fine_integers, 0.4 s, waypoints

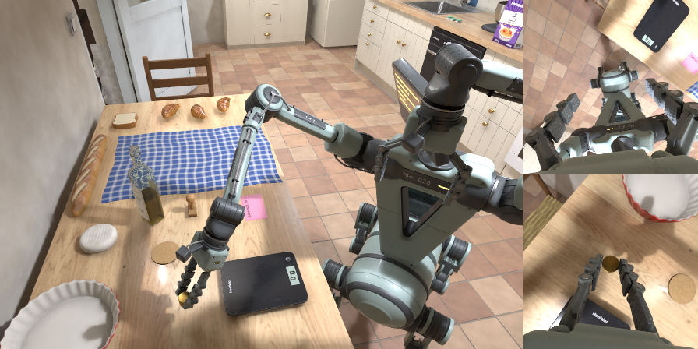R 698 -387 858, 48 -20 -85, -38 -92 0, 31. L 408 -15 1159, 0 0 -100, 0 -100 0, 116. Camera 977 17 1579, -66 -44 -61, -56 83 0
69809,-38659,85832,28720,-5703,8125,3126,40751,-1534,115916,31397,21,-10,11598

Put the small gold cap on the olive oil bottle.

66182,-45205,92781,26670,-9210,8232,2148,40742,-1541,115921,31396,20,2,11600
